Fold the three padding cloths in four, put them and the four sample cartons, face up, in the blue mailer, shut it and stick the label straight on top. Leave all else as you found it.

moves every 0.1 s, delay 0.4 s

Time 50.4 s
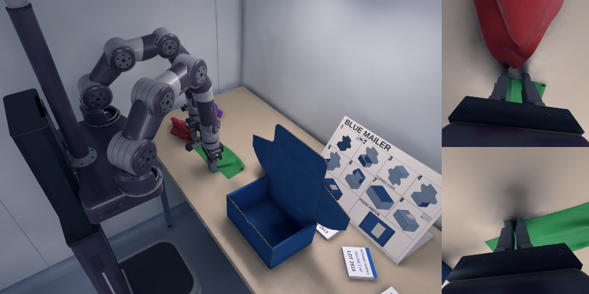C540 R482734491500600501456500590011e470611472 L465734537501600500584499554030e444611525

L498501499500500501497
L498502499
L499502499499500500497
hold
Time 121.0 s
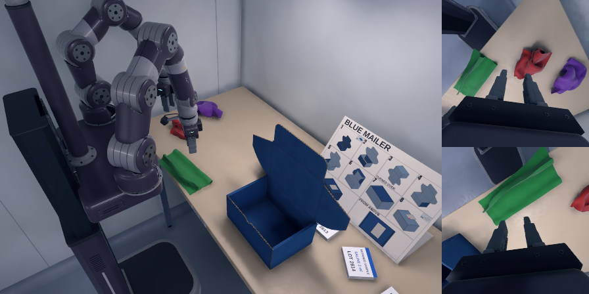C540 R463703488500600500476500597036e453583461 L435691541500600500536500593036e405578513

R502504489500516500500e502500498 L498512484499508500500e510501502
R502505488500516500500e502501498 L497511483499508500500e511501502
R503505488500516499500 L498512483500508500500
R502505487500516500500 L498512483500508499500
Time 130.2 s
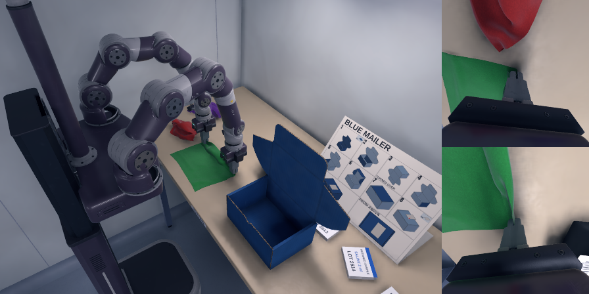C540 R504731485500600500584500554002e483610464 L472731533500600500584500554002e442613519

R499500499500500500531 L499499499500500500540
L499499499500500500516
hold
hold
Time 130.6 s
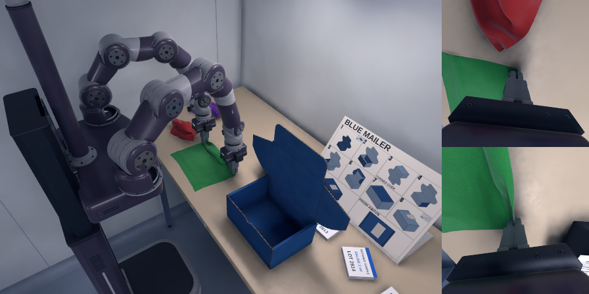C540 R504731485500600500584500554017e483610464 L473731533500600500584500554002e442613519

hold
hold
R500493500 L499493500
R499485499 L499486500
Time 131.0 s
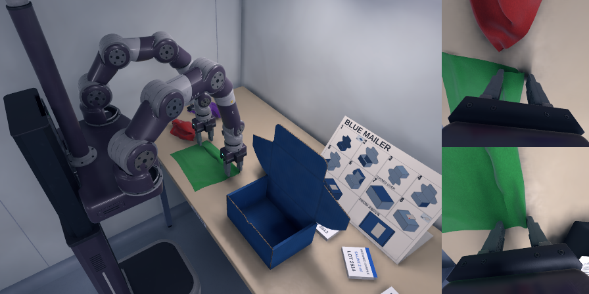C540 R504731484500600500584500554048e483611464 L473731533500600500584500554049e442613519

R498478498 L499478499
R497473498 L498473498
R491475494 L492475493
R483480490 L485480487
R478486487 L480486484
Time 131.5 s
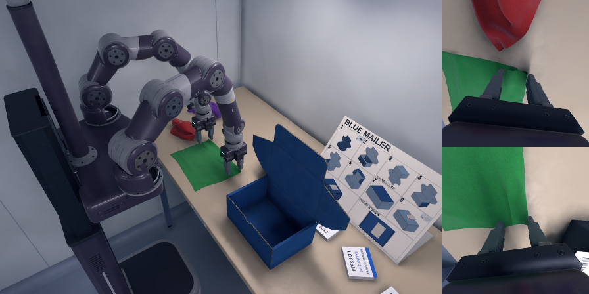C540 R504729485500600500584500554048e483608463 L473729533500600500584500554049e441610519

R476491487 L479491483
R480495489 L483495485
R486498492 L487498489
R493500495 L493500494
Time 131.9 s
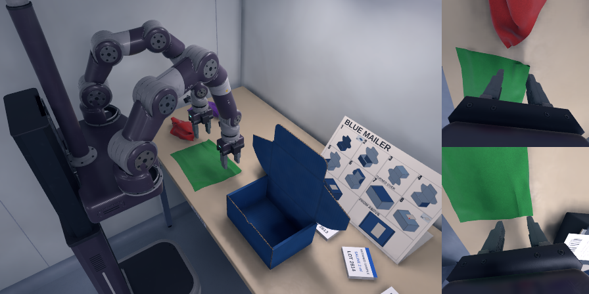C540 R500718482500600500584499554048e478598459 L469718530500600501584499554049e437601515

hold
hold
R499499500 L499499500
hold
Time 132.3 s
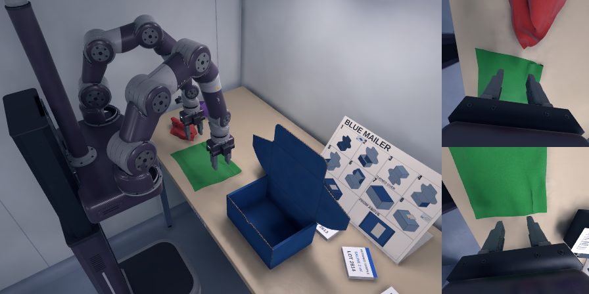C540 R491715478501600500584499554048e474594458 L461715524500600501584499554049e433596512

hold
R499503500 L499502499
R500507501 L498506500500501500500
R501512501500501500500 L498511501
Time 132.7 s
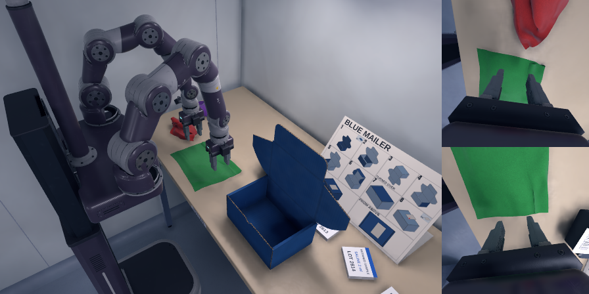C540 R491716477500600500584500554048e474594458 L461716524500600500584500554049e433596512

R501515502 L497514501500501500500
R501516502500501500500 L497516501
R501516502 L498516500500501500500
R501516502500501499500 L498516500500502499500
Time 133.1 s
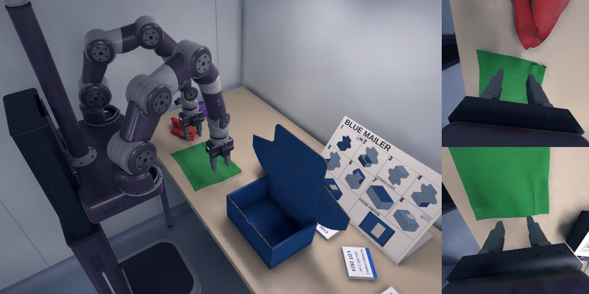C540 R491718478500600500584500554048e474595459 L461718524500600500585500553049e433597513

R501515502501502499500 L499516500
R501514501501501500500 L499517499
R502513500 L501515500500500500500
R501509500 L505509503
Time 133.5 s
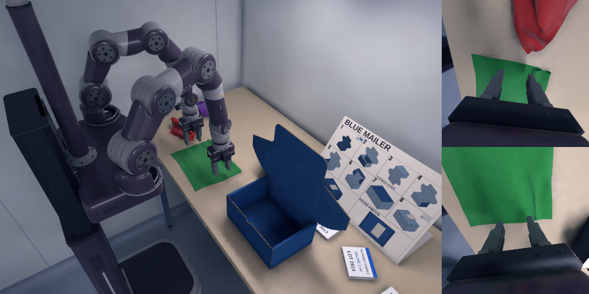C540 R492726479500600500585500553048e477602462 L460725525500600500585500552049e436603514

R500505500 L510503507
R499503499 L509501507
L507500505
L504499502
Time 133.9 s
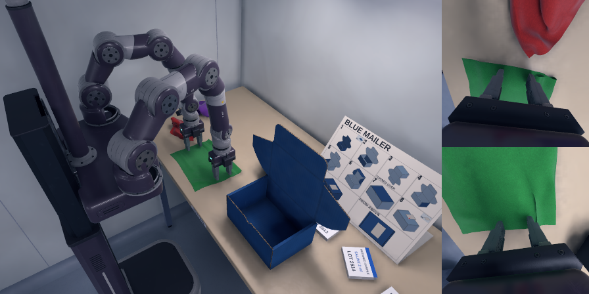C540 R493732480500600500586500552048e479608464 L461733525500600500586500551049e439609516

hold
hold
hold
R499500500 L499500500
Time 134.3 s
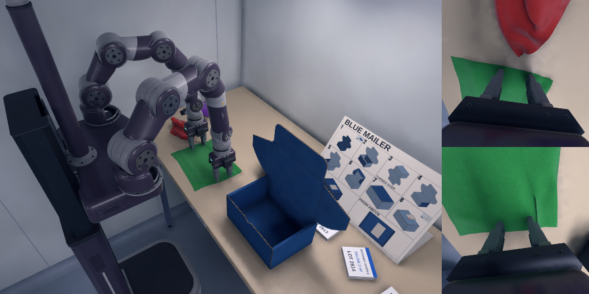C540 R493733480500600500586500552048e479609465 L465733528500600500586500551049e441611517

R499501500 L499501500
R500502499 L500502499
R500502499 L500502499
R499503499 L499503499
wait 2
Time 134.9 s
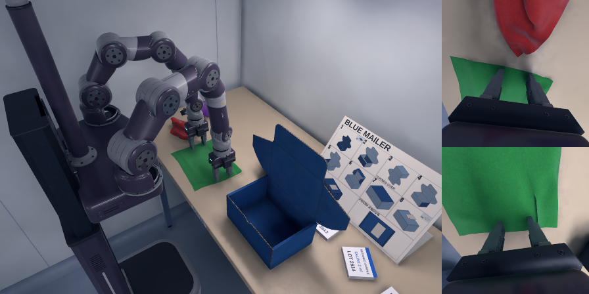C540 R493734480500600500586500552048e479610465 L465734528500600500586500551049e441612517

R499503499500500500497 L499502499499500501497
hold
R499502499500500500497 L498502499500500501497
hold
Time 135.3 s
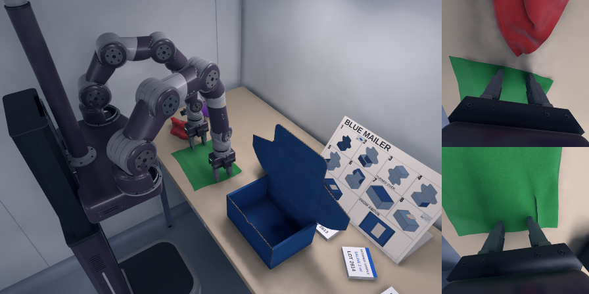C540 R493734480500600500586500552048e480610465 L465734528501600500586499551048e441612517

R499502499500500500497 L498502499499500501497
hold
R499502499500500500497 L498502499499500501497
hold
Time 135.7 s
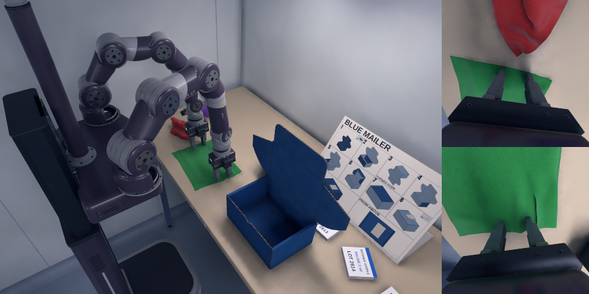C540 R493734480500600500586500551042e480610465 L465734528501600500586499551043e441612517

R500502500500500500497 L498502498500500501497
hold
R499502499500500500497 L498502499499500501497
L498502499
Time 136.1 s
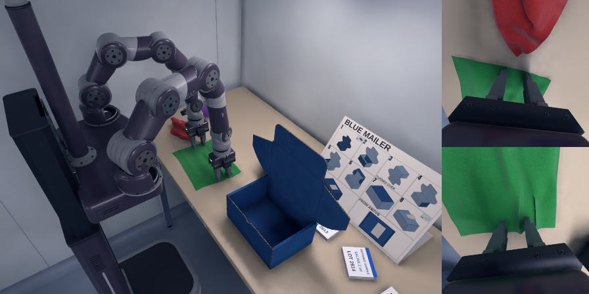C540 R493734480500600500586500551037e479610465 L465734528501600500586499551037e441612518

R499502499500500500497 L498502499500500501497
hold
R499502499500500500497 L497503499499500501497
hold
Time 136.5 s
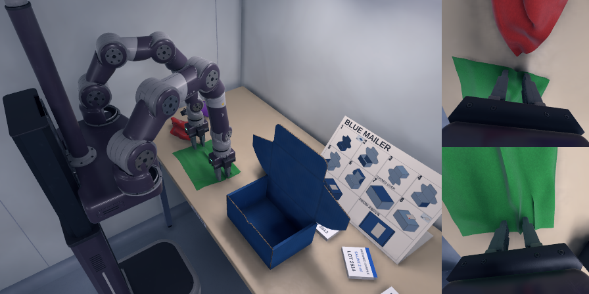C540 R493734480501600500586500551031e479610465 L465734528501600500586499551031e441612517

R499502500500500500497 L498502498500500501497
hold
R500502499500499500497 L498502499499500501497
hold
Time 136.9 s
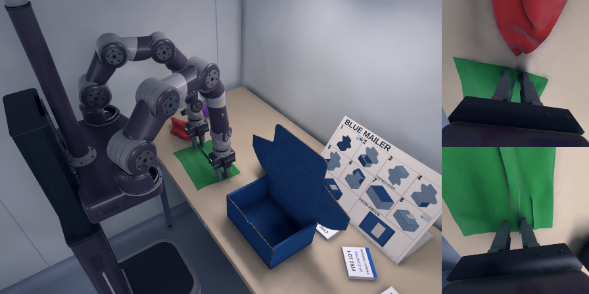C540 R493734480501600500586500551025e479610465 L465734528501600500586499551025e441612517

R499502499500500500497 L498503499500500501497
hold
R499502499500500501497 L497502499499500501497
hold
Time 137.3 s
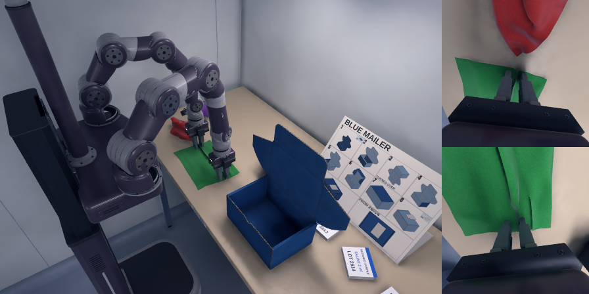C540 R493734480501600500586500551020e479610465 L465734528501600500586499551019e441612517

R499502499500500500497 L498502499500500501497
hold
R499502499500500500497 L498503498500500500497
hold
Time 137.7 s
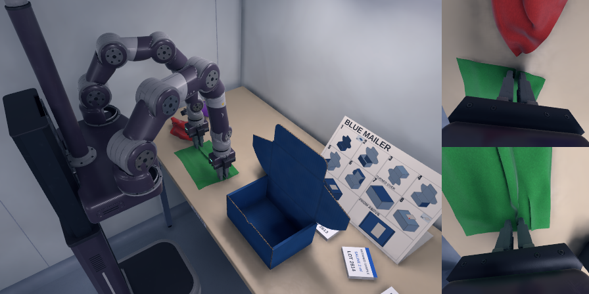C540 R493734480500600500586500552014e480610465 L465734528501600500586500551014e441612517

R499502499500500500497 L498502499499500501497
hold
R499503499500500500497
hold
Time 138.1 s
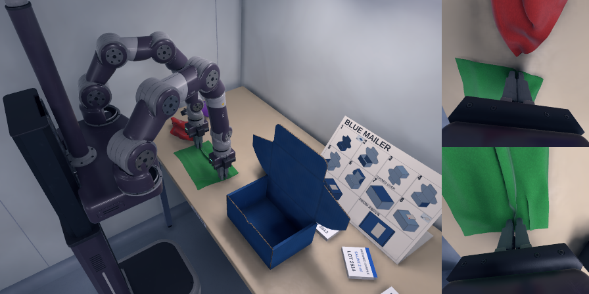C540 R493734480500600500586500551009e480610465 L465734528501600500586499551006e441612517

R499502499
R499502499500500501508 L498503499500500500508
L498502499
hold
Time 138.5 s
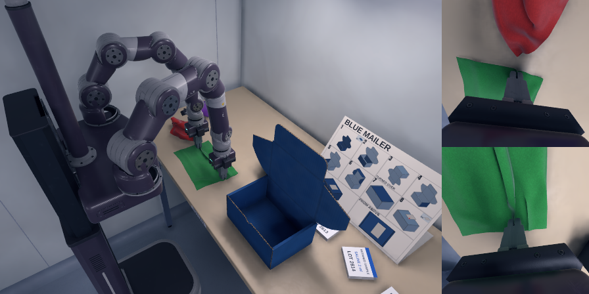C540 R493734480501600500586499551002e480610465 L465734528500600500586500551002e441612517

hold
hold
hold
hold
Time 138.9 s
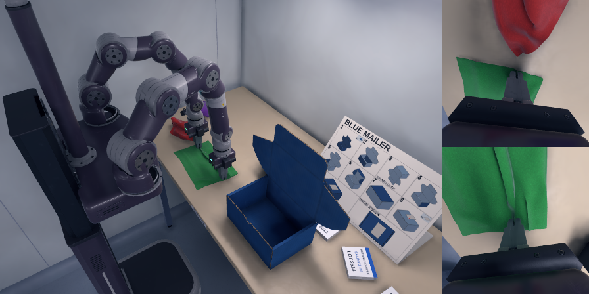C540 R493734480500600500586500551002e480610465 L465734528501600500586499551002e441612517

R499502499500500500504 L499502499500500501504
hold
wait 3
R499497499 L498497499
R499490499500499500500 L498490499
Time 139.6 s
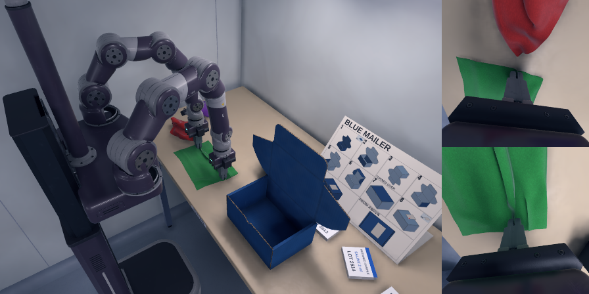C540 R493734480500600500586500551002e480610465 L465734528500600500586500551002e441612517

R499481499 L499482499500499500500
R498475499500499500500 L499476499
R499473499499498500500 L498473499500499500500
R499473499 L498473499499498501500
R499474499499499501500 L498474499
R499474499 L497474498
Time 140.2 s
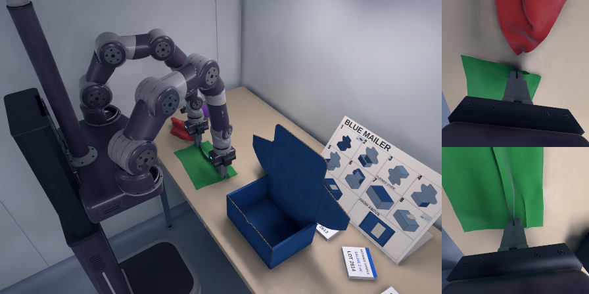C540 R493731480500600500585500552002e478606463 L465731528500600500586500552002e439608517

R497474498499500502500 L496474497499500502500
R495475497499500502500 L494474496
R494475496499500502500 L492475495499500502500
R492476495498500502500 L490476493499500502500
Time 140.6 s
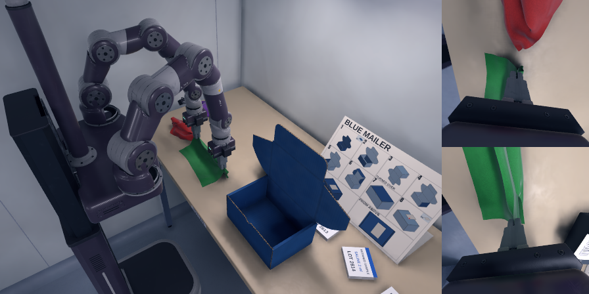C540 R493719480500600500584500554002e475596460 L464719527500600499584500554002e435599515

R489479493498500503500 L487479491498500503500
R486484490497500504500 L484483489497500504500
R482489487497500504500 L480489486497500505500
R479493485497500505500 L477494484496500506500
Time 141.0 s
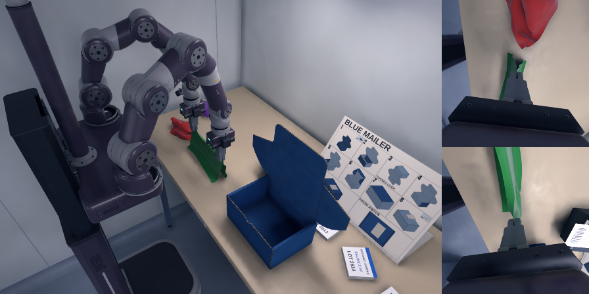C540 R491706479498600499584503554002e471588455 L462706526498600498584503554002e429590512

R477495484496500506500 L477496484496500506500
R477496484496500505500 L477496484496500505500
R477498484497500505500 L477497484497500505500
R476499483497500505500 L477498484497500505500
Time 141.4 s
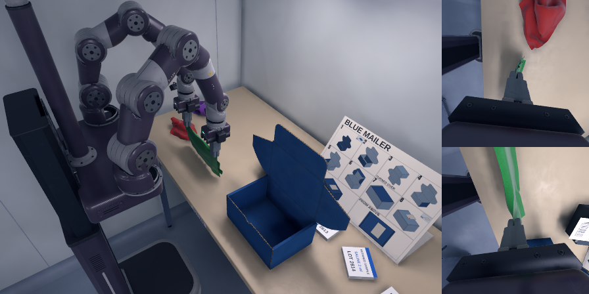C540 R485699475493600495584509554002e467582451 L455699521493600495584508554002e424584509

R476499483497500505500 L476499484496500505500
R477499484497500505500 L476500484496500505500
R477501484496500505500 L476501484497500505500
R477502484497500505500 L477502484497500504500
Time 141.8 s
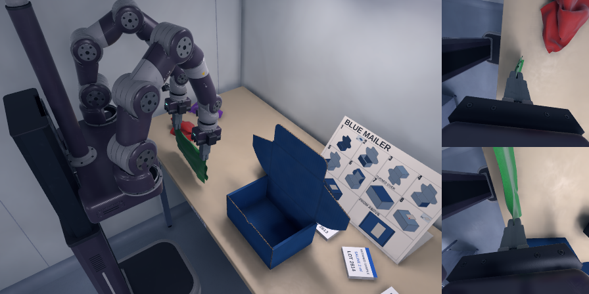C540 R475698468485598490583518553002e464580449 L444698515485598490583518553002e420582507

R477503484497500504500 L477503484497500504500
R477505484497500505500 L478504485497500505500
R480509486496500506500 L480509487496500506500
R485514489495500507500 L484514489495500507500
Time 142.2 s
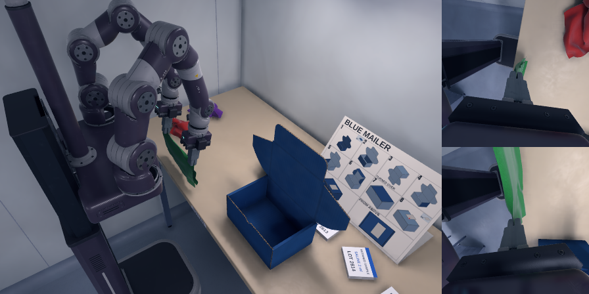C540 R464698461478597486581526552002e461579449 L434698508478596486581526552002e418580506

R491520493496500507500 L491519494495500507500
R497523497497500505500 L496523497496500505500
R499525499498500504500 L498525498498500503500
R499524499498500503500 L499525499499500503500
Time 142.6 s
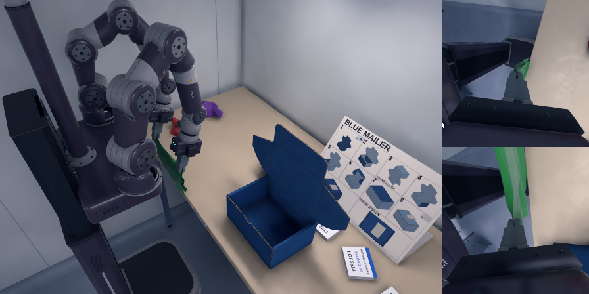C540 R455701455471594481579535551002e460580450 L424701502471594481579535550002e419582505

R498519498499500502500 L499519499499500502500
R498513499500500501500 L498513499499500501500
R499507499500500500500 L498507499
hold
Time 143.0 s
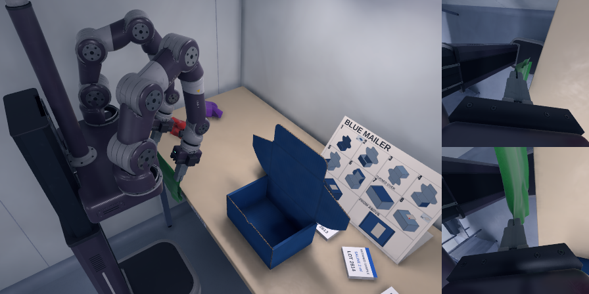C540 R452711453463589476575545549002e467591458 L422711500462589476575545548002e429592509

hold
hold
hold
hold
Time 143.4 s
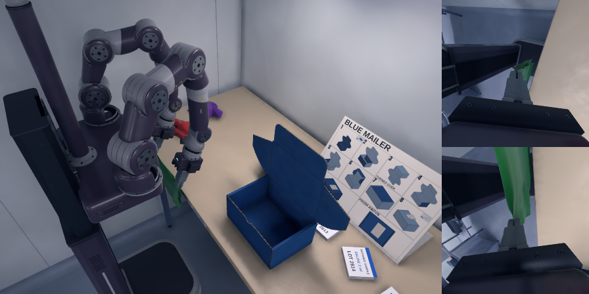C540 R452718453460588474574547548002e470598462 L421718500460588474574548547002e433599511

R500499500
hold
hold
hold
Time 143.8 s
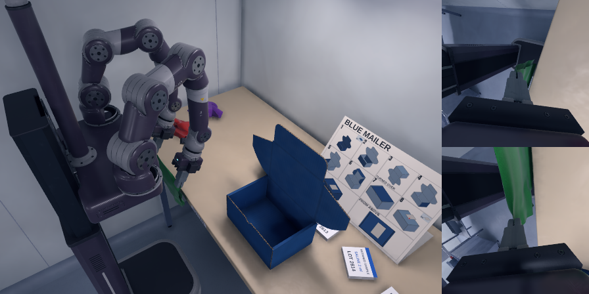C540 R452718453461588474574547548002e470598462 L421718500460588475574547547002e433599511

hold
R501504501 L502503500
R503508502 L504508502
R505513503 L506512504
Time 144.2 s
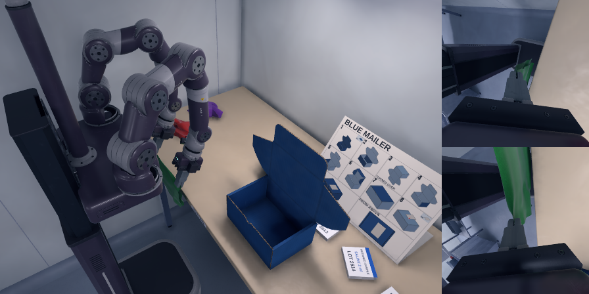C540 R452717453461588474574547548002e470598462 L421718500460588475574547547002e433599511

R508515504 L508515505
R510514506500501500500 L511514506
R512512508 L513512508500499499500
R513510509 L514509509
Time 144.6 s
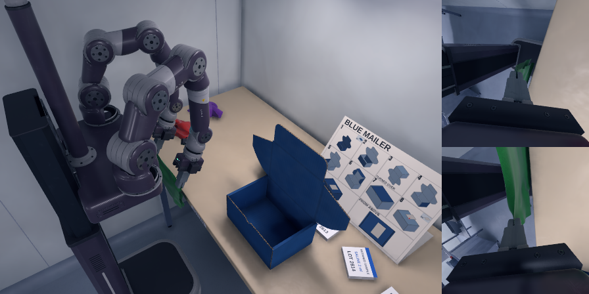C540 R453719454461588474574547548002e471600463 L422719501460588475574547547002e434601511

R515507510 L515507510
R516505511 L515505510
R516504511 L516504510
R516503511 L516503511
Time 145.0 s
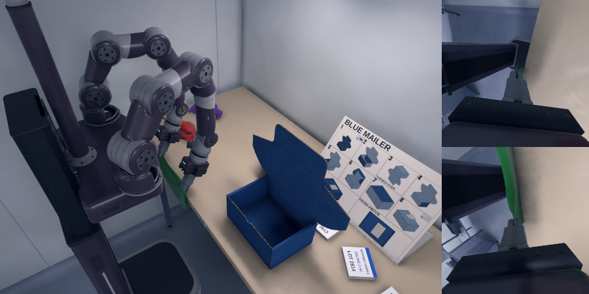C540 R458726457460588474574548547002e475607465 L428726504460588474574547548002e438607514

R516502511 L516502511
R516501511 L516501511
R516501511 L517501511
R517501511 L517501511
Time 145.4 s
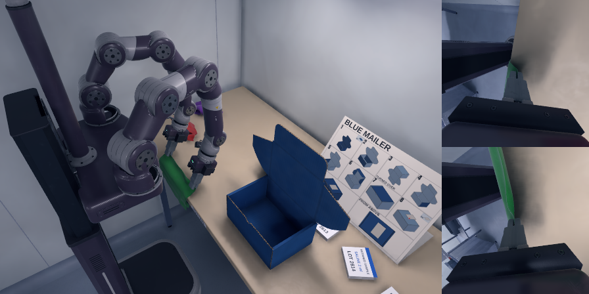C540 R465729461460588474574548547002e479610465 L435728508461588474574547548002e441611516

R517501511 L516501511
R516501511 L516501511
R516501511 L516501511
R516501511 L517500511
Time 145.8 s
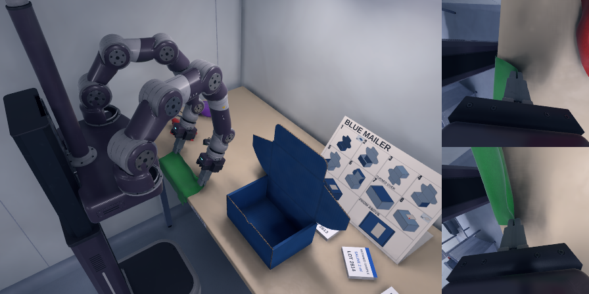C540 R473729466460588474574548547002e481613466 L443729513461588474574547548002e443614519

R516501511 L517501511
R516501511 L516502511
R516501511e503506500 L516502511e509508506
R516502511e506512502 L516502511e511507507
